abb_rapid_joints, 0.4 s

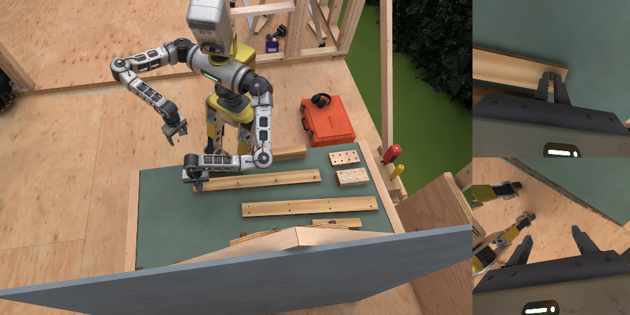R joints 98 25 -104 116 92 -78 7, 343 -47 130, 0 0 -100, 99 -11 0, 78. L joints 57 35 -63 95 64 -98 92, 461 167 58, 0 0 -100, 65 -76 0, 12. Torso joints 471. Base. Camera 829 715 1317, -40 -34 -85, -59 80 -4
T_ROB_R: MoveAbsJ [98.1,24.6,-103.5,116.3,92.2,-77.8,6.7], vmax, fine, tool0;
T_ROB_R: g_MoveTo 77.5;
T_ROB_L: MoveAbsJ [57.2,35.0,-63.0,94.7,63.8,-98.2,92.0], vmax, fine, tool0;
T_ROB_L: g_MoveTo 11.6;
Set_torso [471.4];
Set_base [0.0,0.0,0.0];

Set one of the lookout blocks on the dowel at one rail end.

T_ROB_L: MoveAbsJ [57.6,35.1,-62.7,95.1,64.2,-98.9,92.2], vmax, fine, tool0;
T_ROB_L: g_MoveTo 17.9;
